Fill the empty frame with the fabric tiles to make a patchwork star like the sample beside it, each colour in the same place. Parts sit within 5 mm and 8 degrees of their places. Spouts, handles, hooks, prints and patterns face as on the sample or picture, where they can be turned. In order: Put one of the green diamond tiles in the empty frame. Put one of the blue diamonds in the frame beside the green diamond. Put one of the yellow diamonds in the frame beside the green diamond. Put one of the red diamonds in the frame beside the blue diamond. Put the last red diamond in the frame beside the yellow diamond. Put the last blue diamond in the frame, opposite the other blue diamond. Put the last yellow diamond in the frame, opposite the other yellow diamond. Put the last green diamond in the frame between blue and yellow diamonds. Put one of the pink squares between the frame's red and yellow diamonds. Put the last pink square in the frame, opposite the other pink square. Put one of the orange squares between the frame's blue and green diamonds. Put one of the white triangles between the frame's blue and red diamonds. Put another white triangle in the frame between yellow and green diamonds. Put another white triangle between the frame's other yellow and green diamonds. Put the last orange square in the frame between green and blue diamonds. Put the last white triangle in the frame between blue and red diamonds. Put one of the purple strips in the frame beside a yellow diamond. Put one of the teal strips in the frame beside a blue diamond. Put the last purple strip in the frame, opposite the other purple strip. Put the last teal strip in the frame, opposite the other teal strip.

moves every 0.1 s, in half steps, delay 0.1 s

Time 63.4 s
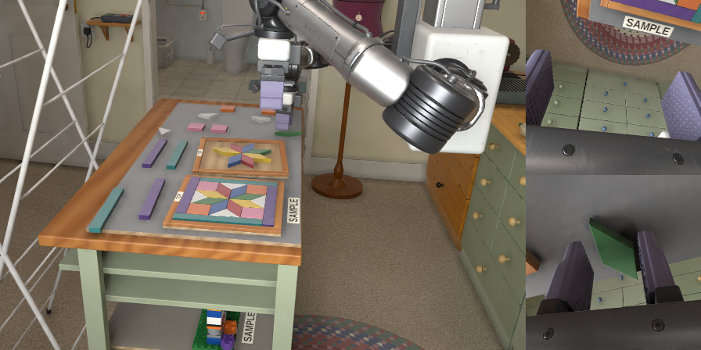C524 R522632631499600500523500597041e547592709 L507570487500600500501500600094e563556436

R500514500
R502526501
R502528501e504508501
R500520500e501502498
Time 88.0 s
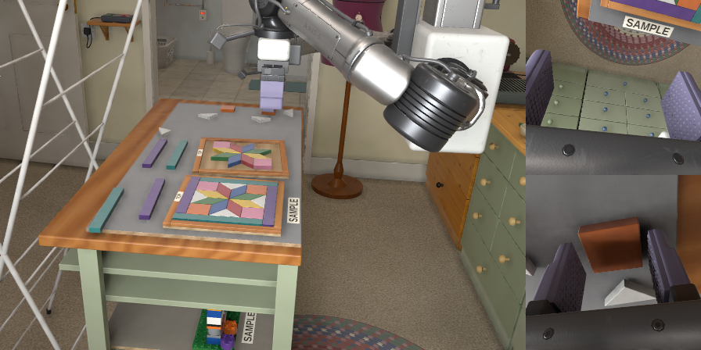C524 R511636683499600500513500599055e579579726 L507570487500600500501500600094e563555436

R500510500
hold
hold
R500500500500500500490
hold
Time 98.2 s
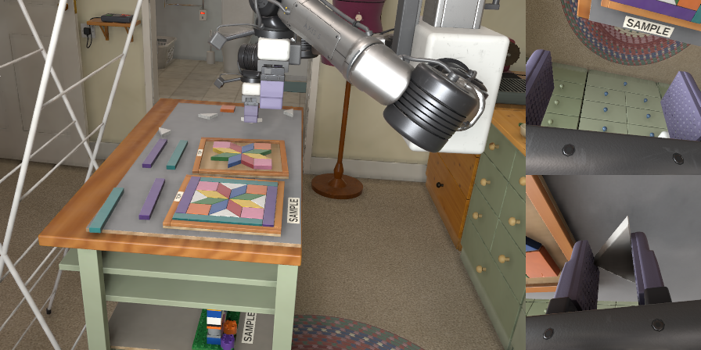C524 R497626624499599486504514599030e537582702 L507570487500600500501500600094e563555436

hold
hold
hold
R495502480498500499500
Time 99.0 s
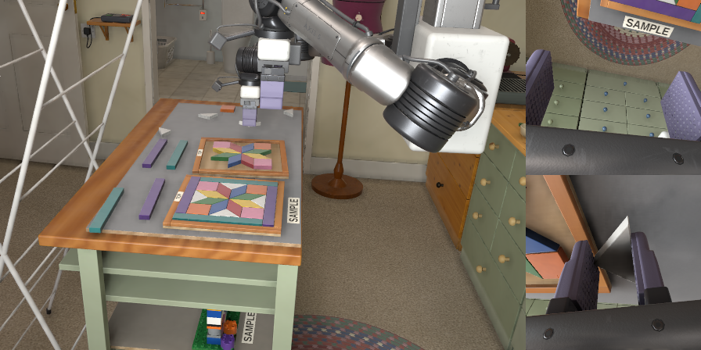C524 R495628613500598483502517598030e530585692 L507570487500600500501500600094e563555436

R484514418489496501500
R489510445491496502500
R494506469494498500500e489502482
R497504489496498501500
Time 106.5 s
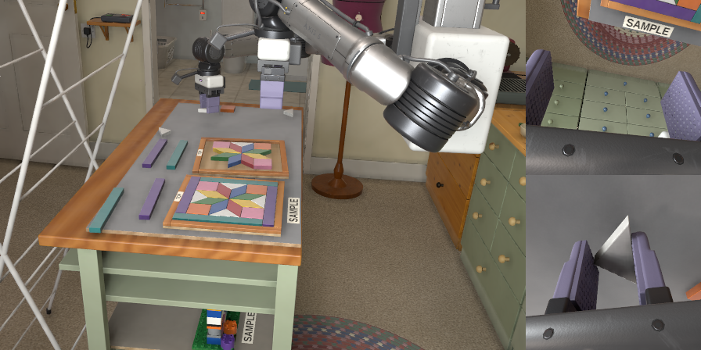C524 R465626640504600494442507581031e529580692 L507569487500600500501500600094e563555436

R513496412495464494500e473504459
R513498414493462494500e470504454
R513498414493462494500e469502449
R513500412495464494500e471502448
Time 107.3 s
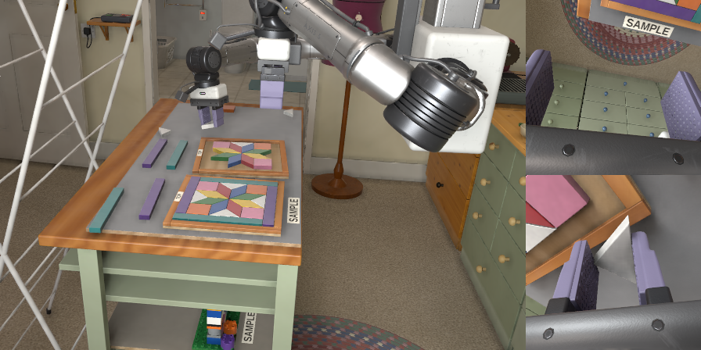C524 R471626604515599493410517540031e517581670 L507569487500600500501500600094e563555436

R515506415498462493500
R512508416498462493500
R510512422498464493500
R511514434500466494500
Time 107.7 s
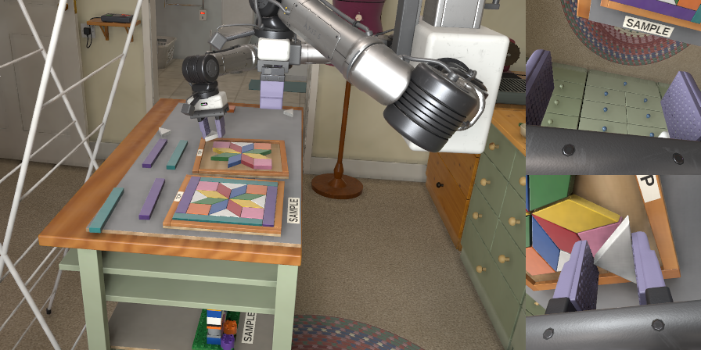C524 R473628587522598496404522514031e512583654 L507569486500600500501500600094e563555436

R510514453499470496500e490502447
R506514471499478496500e496502465
R502508486501488498500e497500480
Re500500494
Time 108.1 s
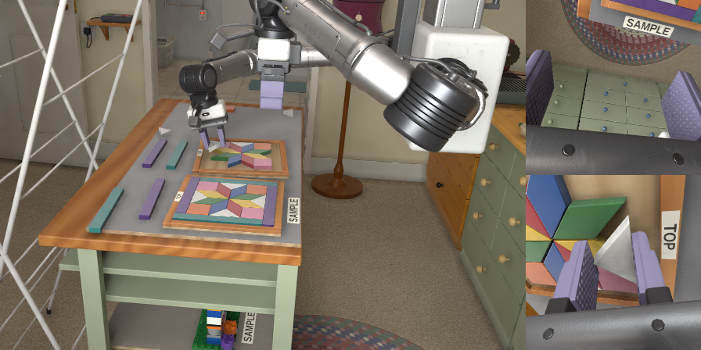C524 R475630580525597500403525498031e511584646 L507570487500600500501500600094e563555436

hold
hold
hold
hold
R500510500
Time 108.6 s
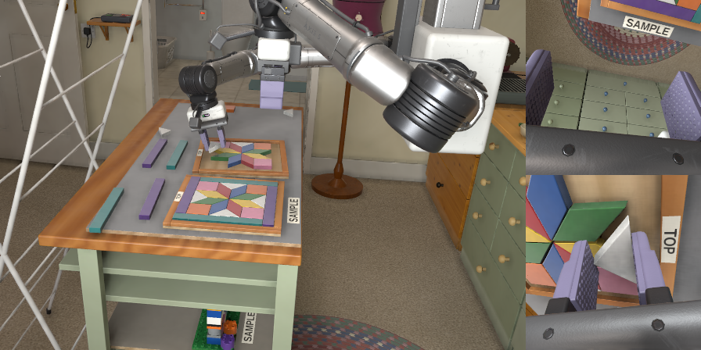C524 R475630580525597500403525498031e511584646 L507569487500600500501500600094e563555436

R500518500
R500520500
R500516500
R502510501
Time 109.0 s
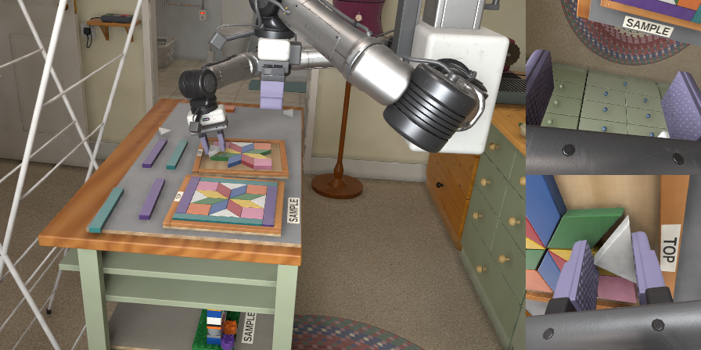C524 R475634580525597500403525498031e511586646 L507570487500600500501500600094e563555436

R502506501
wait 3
R500500500500500500509
hold
hold
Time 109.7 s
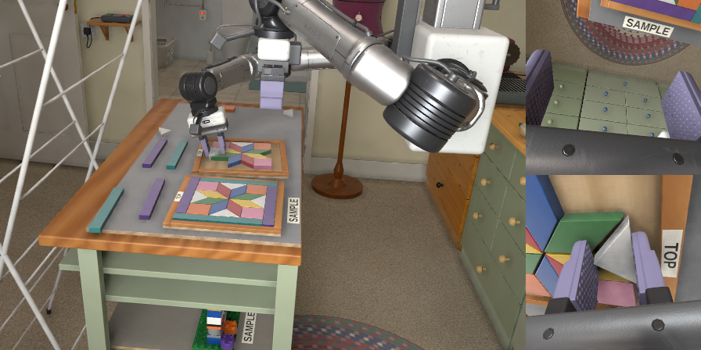C524 R475635580525597500403525498031e511586646 L507570487500600500501500600094e563555436

hold
hold
hold
R504500499
R513500500
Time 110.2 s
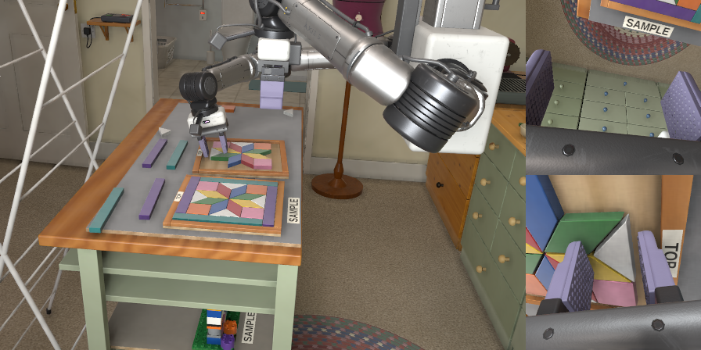C524 R475635580525597500403525498040e511586646 L507570487500600500501500600094e563555436

R513490500
R502474501
R498468506
R505480518499500502500
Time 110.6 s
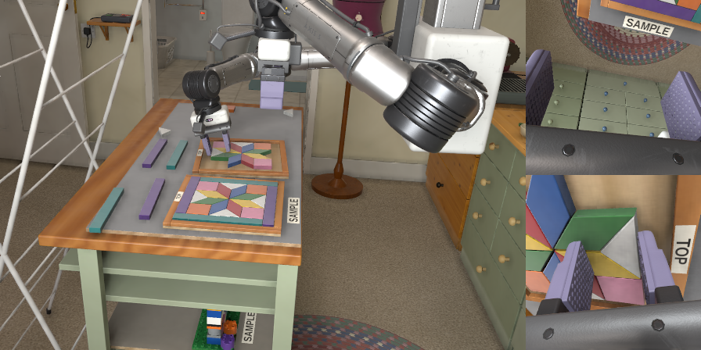C524 R477631580525597500403525498040e511584647 L507570487500600500501500600094e563555436

R519492541499500504500
R531492563501502504500e515490577
R539488580501502504500
R543488590500502506500
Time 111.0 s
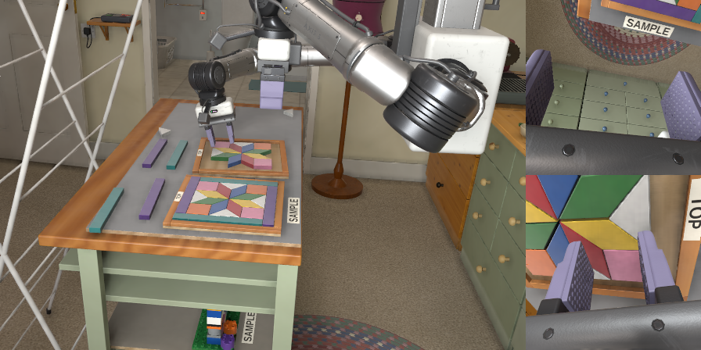C524 R481629589522598500402522499040e514583662 L507569487500600500501500600094e563555436

R547490595498502506500
R549492596500502506500
R549494598501502504500
R547496597501500504500e557492596
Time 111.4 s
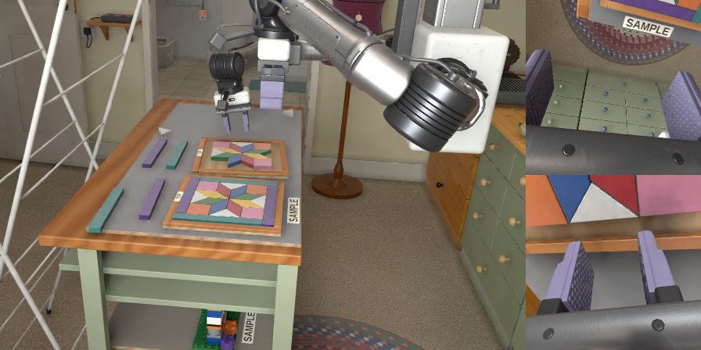C524 R491627608517599500401517500040e523582683 L507570487500600500501500600094e563555436

R549496598500500506500e564490594
R549498598500502506500e570490589
R549500596501502504500e575494585
R547500595501502504500e581492580
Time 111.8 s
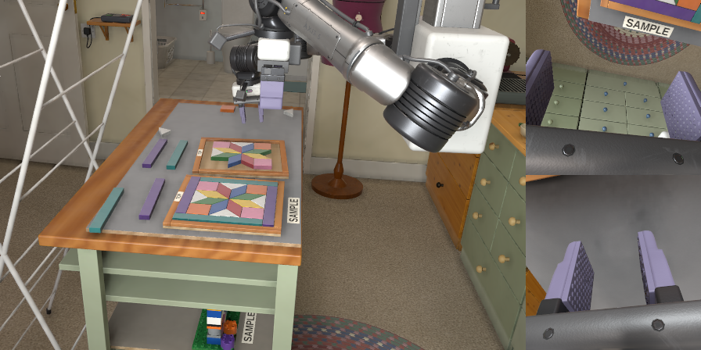C524 R501626629513599499401513501040e537581702 L507570487500600500501500600094e563555436

R547502597500502506500
R549504598500502506500
R549504598500502506500
R549506596501502504500
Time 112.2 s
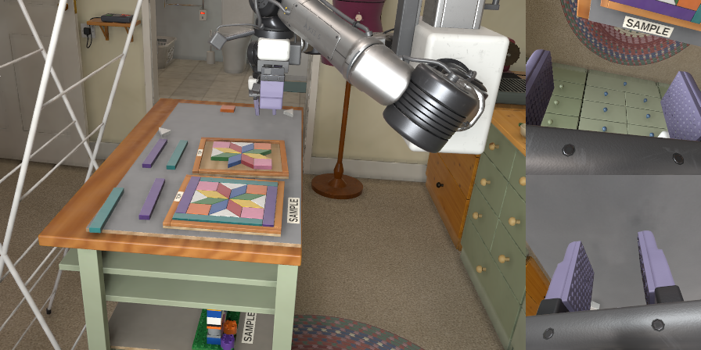C524 R510627649508600499400508502040e557579717 L507569487500600500501500600094e563555436

R547508595501502504500
R547508595500502506500
R545512590500502506500
R542516583500502506500
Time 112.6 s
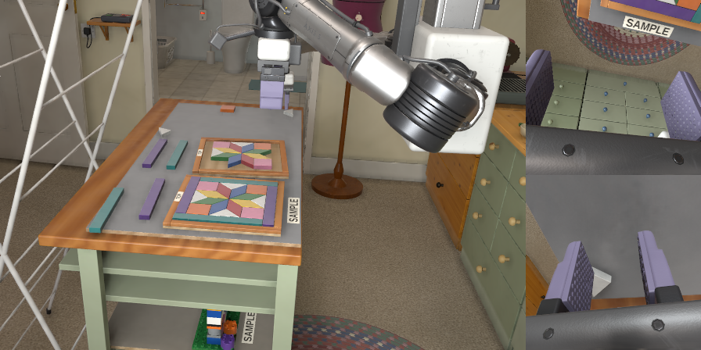C524 R520628668504600499400504504040e580578727 L507569487500600500501500600094e563555436

R533516566
R522516546501500504500
R511512526
hold
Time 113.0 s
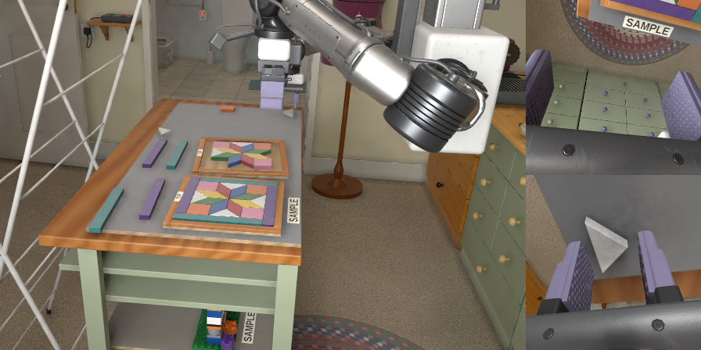C524 R526632681500600499400500504040e592576729 L507570487500600500501500600094e563555436

hold
R500500500
R500500500
R500508500
R500520500
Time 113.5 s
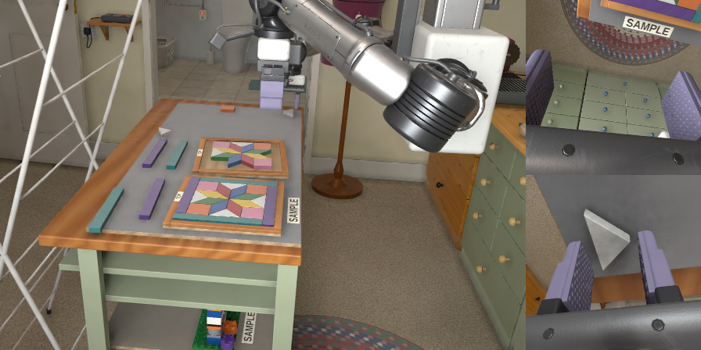C524 R527632682500600499400500504040e593576729 L507570487500600500501500600094e563555436

R500528500
R500524500
R500516500
R500508500
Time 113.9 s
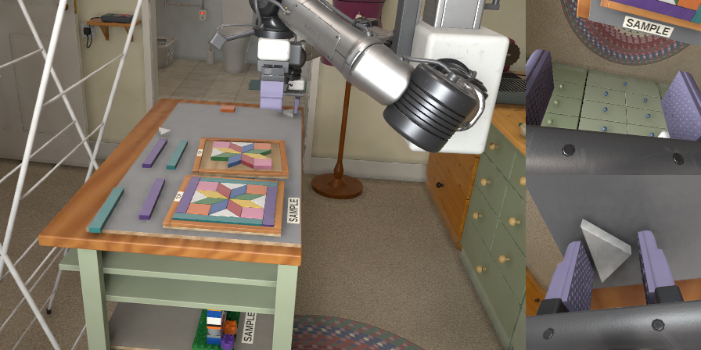C524 R527637682500600499400500504040e592577729 L507570487500600500501500600094e563555436

R500502500
hold
hold
R500500500500502500490
hold
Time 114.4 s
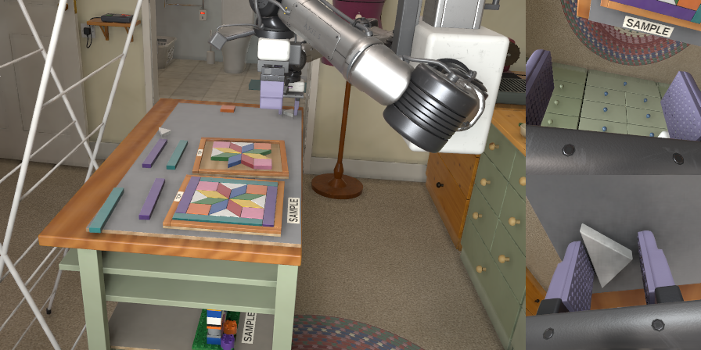C524 R527637682500600499400500505040e592577729 L507570487500600500501500600094e563555436

hold
hold
R500490500
R500472500
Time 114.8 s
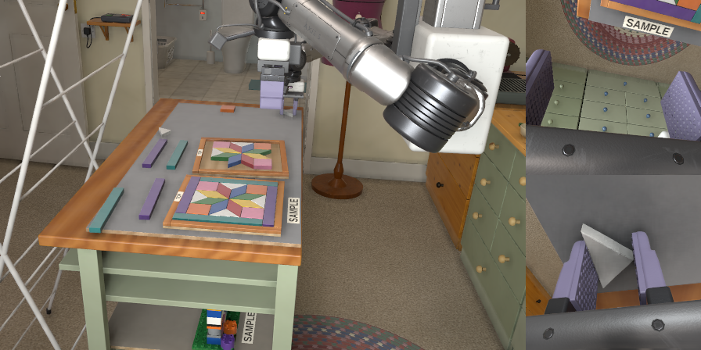C524 R527637682500600499400500505032e592577729 L507570487500600500501500600094e563555436

R498460491
R496458478501498502500
R490466455501498504500
R486474433500498506500
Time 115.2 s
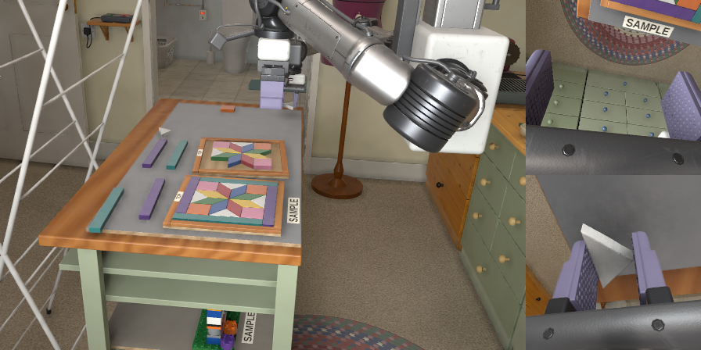C524 R526629677498600500400498504032e590576729 L507570487500600500501500600094e563555436

R483484414500498506500e431504488
R483488401500498506500e412504479
R481490394500498506500e403506474
R481494392500498508500
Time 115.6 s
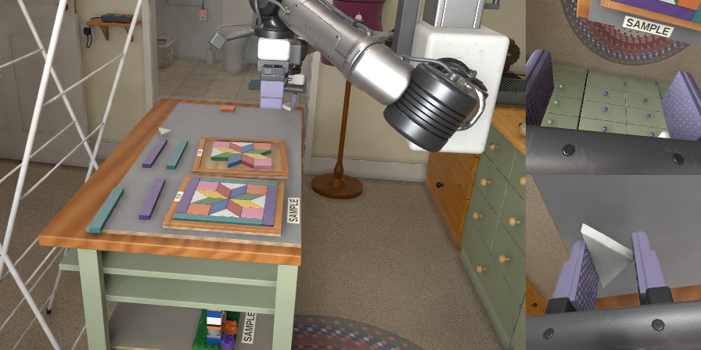C524 R522626658494600500400494503032e573578724 L507570487500600500501500600094e563555436

R481494394500498508500
R481496394500498506500
R479496394498498506500
R479498394498498506500
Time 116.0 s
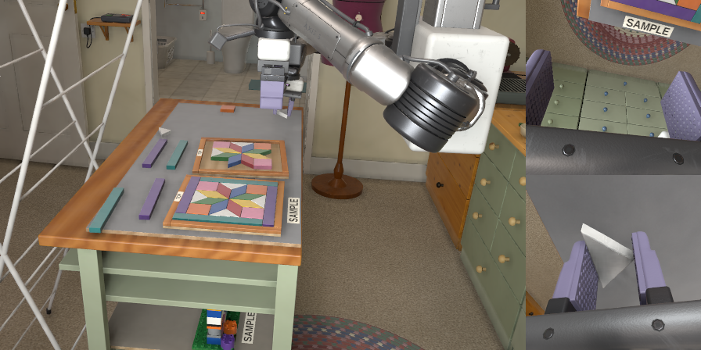C524 R519625636489599500401489502032e551581713 L507570487500600500501500600094e563555436

R481500392500498508500e402504421
R481504392500498508500
R481504394500498508500
R481506394500498506500
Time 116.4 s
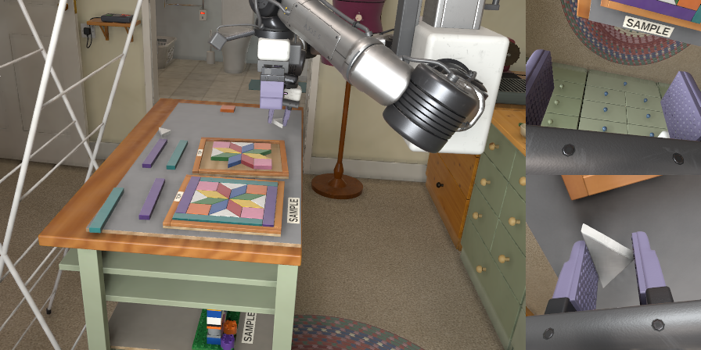C524 R515625614483599500401483501032e531582695 L507570487500600500501500600094e563555436

R483508395500498506500
R481508392500498508500
R482510399498498508500
R485514410498498508500
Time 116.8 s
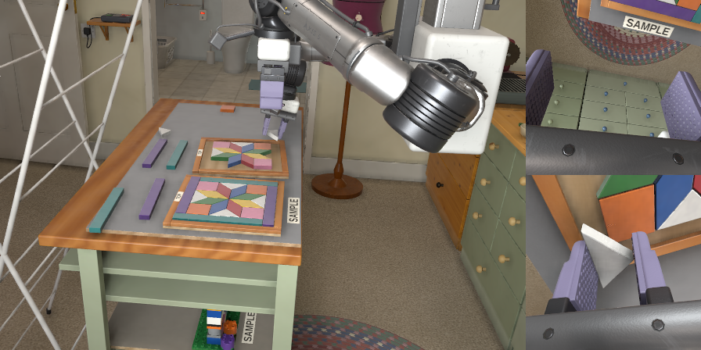C524 R511627592478598500402478499032e519585674 L507569486500600500501500600094e563555436

R487518430500498506500
R491516452
R494512471499500504500
hold
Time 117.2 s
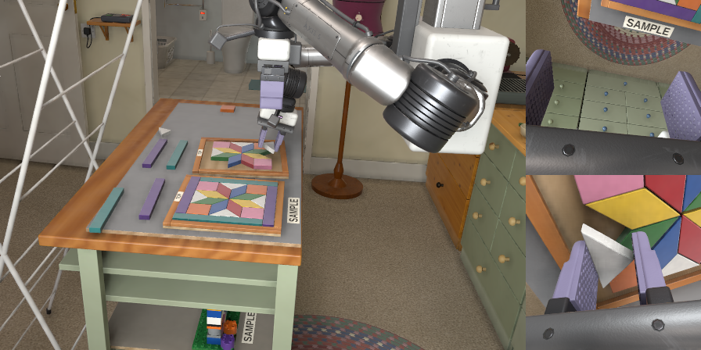C524 R509630580475597500403475499032e515587662 L507569486500600500501500600094e563555436

hold
hold
R500500500
hold
R501508498
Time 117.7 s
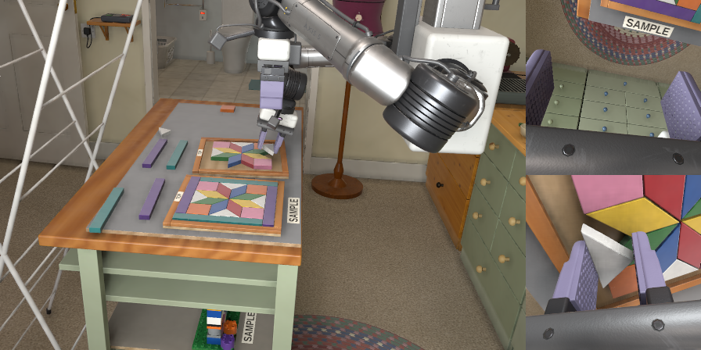C524 R509630580474597499403474499032e515587662 L507570487500600500501500600094e563555436

R501516498
R501520498
R500516500
R499510502
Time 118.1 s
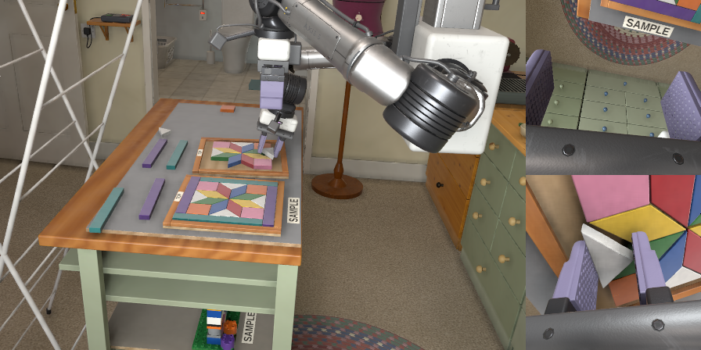C524 R509634580475597499403475499032e515589662 L507570486500600500501500600094e563555436

R498504501
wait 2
R500500500
hold
R500500500500500500508
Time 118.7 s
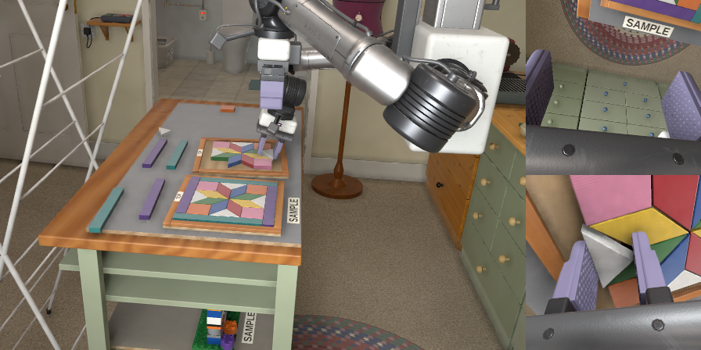C524 R509634580474597499403474499032e515590662 L507570487500600500501500600094e563555436

hold
hold
hold
hold
R492500500
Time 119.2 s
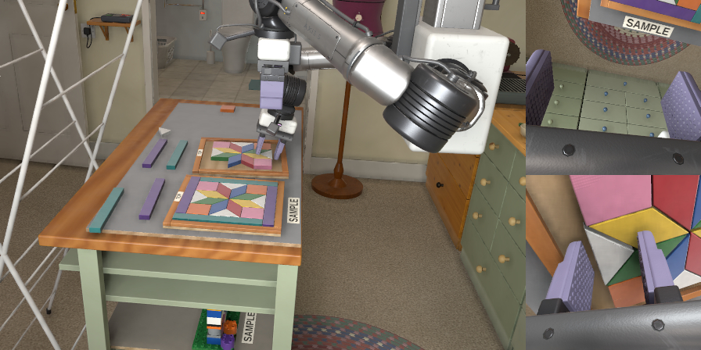C524 R509634580475597499403475499040e515590662 L507570487500600500501500600094e563555436

R485498500
R492482500
R501468502e497474503
R502474515501500498500
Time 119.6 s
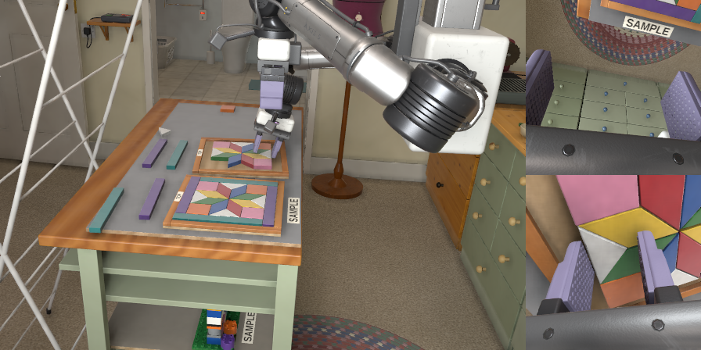C524 R507631580474597499403474499040e515587662 L507569487500600500501500600094e563555436

R494490534501500496500
R483492560500502494500
R476488581500502494500
R469486597500502494500
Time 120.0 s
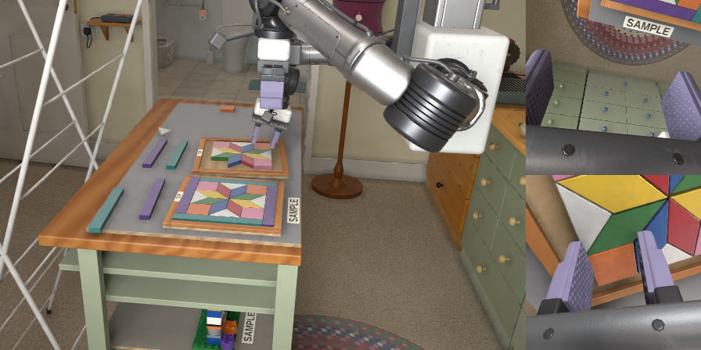C524 R504629591478598499402478500040e518585673 L507570486500600500501500600094e563555436

R469490606500502494500
R468492609500502492500
R468494609500502492500
R467494611500502494500
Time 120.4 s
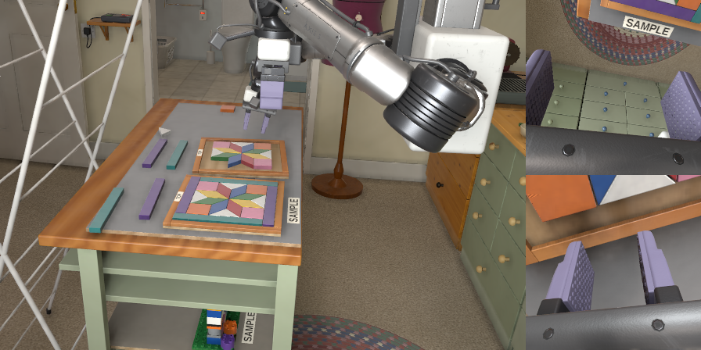C524 R498627613483599499401483501040e529583692 L507570487500600500501500600094e563555436

R467496611500504494500e557484569
R467498611502504494500
R466500609500502494500
R466502609500502492500
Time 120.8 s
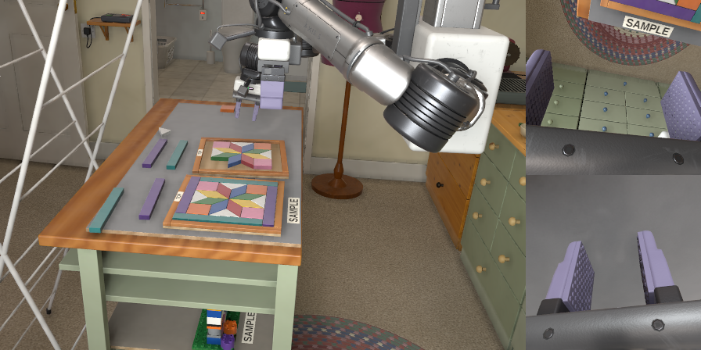C524 R491626636488599500401488503040e541581705 L507570487500600500501500600094e563555436

R466504609500502492500
R466504609500502494500
R467506611500502494500
R468508609502502494500e527492520
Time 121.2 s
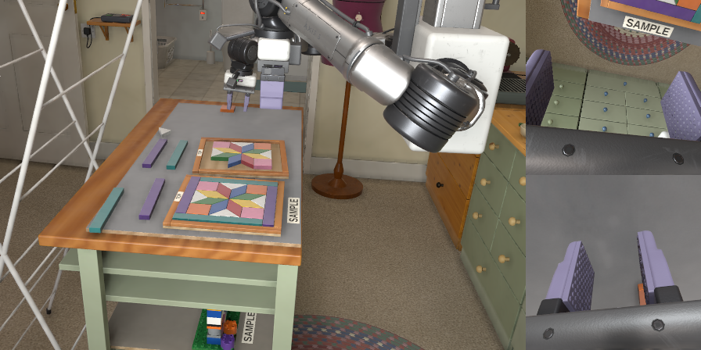C524 R484627659493600499400493504040e549580712 L507570487500600500501500600094e563555436

R469510607502502494500
R469514597500504494500
R475518586500504494500
R481518563501502496500
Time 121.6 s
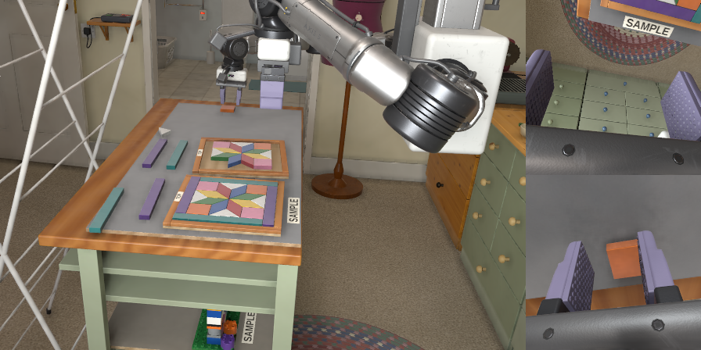C524 R477630679498600499400498506040e552580714 L507569487500600500501500600094e563555436

R488514540501500496500
R494508519
hold
hold
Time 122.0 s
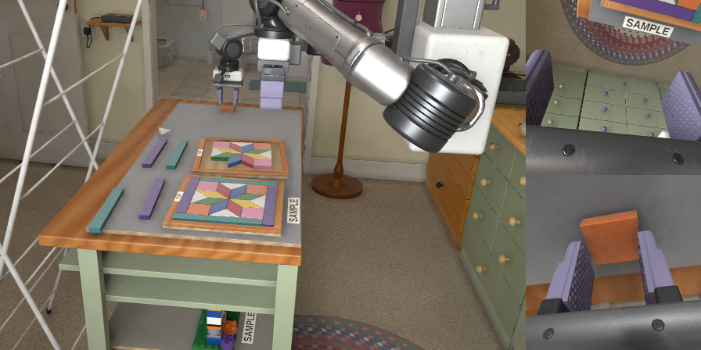C524 R476632685500600500400500506040e552581714 L507570487500600500501500600094e563555436

hold
R500500500500500500515
hold
hold
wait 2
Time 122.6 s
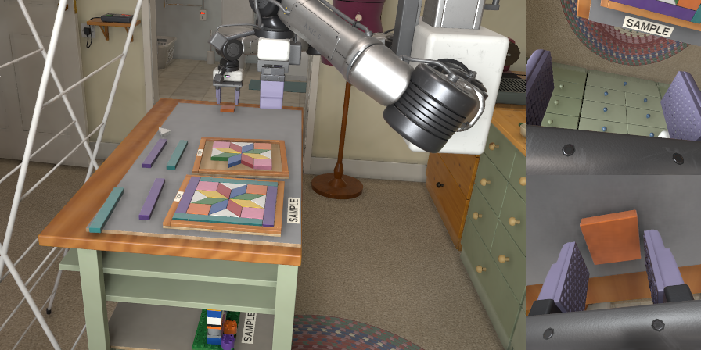C524 R476632685500600500400500506055e552581714 L507570487500600500501500600094e563555436

hold
R498508499
R498520499
R500528500
R502524501
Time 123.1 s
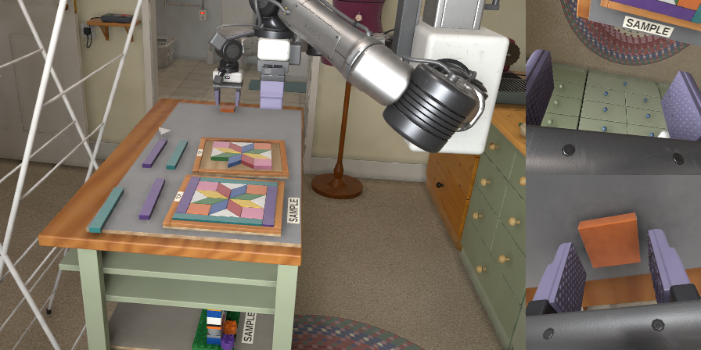C524 R475634685500600500400500506055e552582714 L507570487500600500501500600094e563555436

R502516501
hold
R498502499
hold
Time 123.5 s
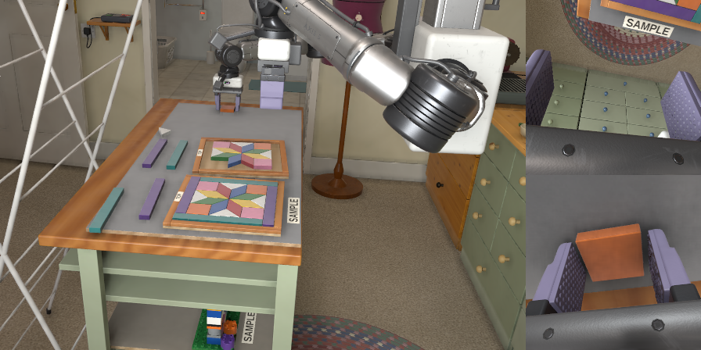C524 R476637685500600500400500506055e552583714 L507570487500600500501500600094e563555436

hold
R500500500500502500490
hold
R500500500500500500500
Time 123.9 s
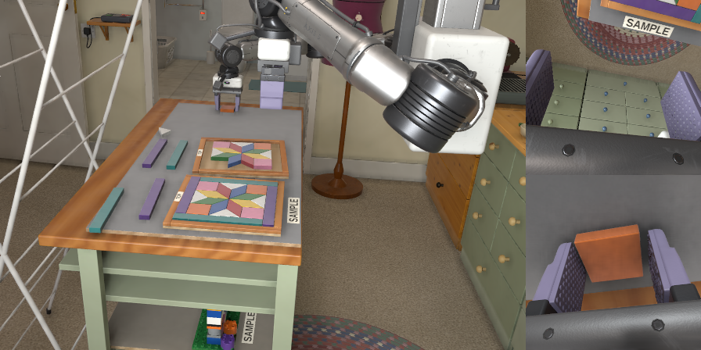C524 R476637685500600500400500507055e552583714 L507570487500600500501500600094e563555436

hold
hold
hold
R500490500500500500497
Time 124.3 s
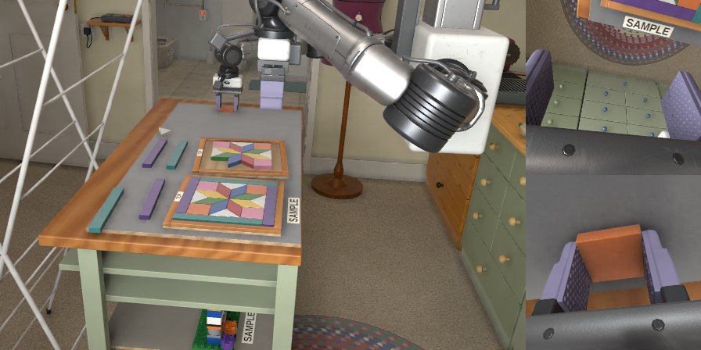C524 R476637685500600500400500507046e552583714 L507570487500600500501500600094e563555436

R500472500
R500460492500500500508
R500460477
R501468452499498498500e481486488
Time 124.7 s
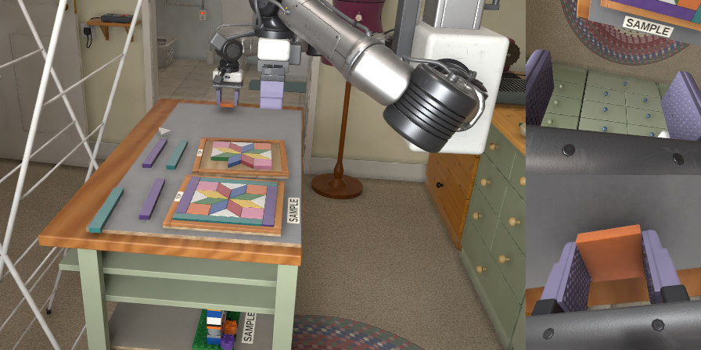C524 R476631683500600500400500507046e552581714 L507570487500600500501500600094e563555436

R500476427499498496500e472484481
R500484408500498494500
R499490396500498494500
R500490387499498496500
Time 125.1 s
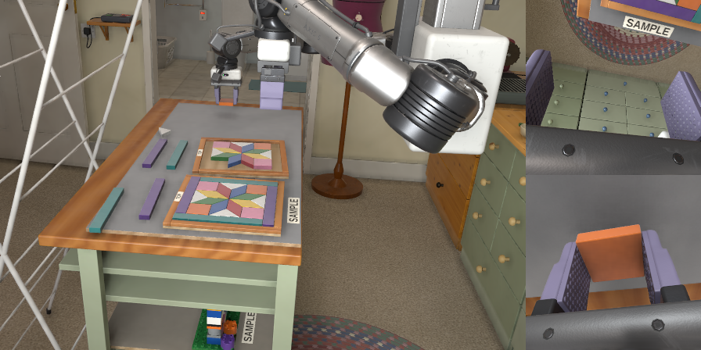C524 R476627665503600500400503505046e544579708 L507570487500600500501500600094e563555436

R500494385499498496500
R502494386499498496500
R502494386499498496500e446498443
R500496387499498496500e447494439
